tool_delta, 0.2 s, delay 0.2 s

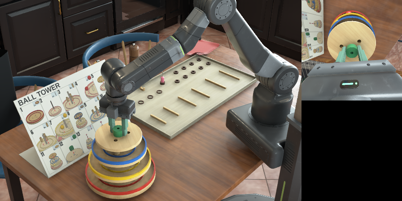R -114 949 1271, 1 100 0, 91 0 -41, 34. Base. Camera 1152, 0 55 84, 100 1 0

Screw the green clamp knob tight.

R497497499500500501512 B500500500
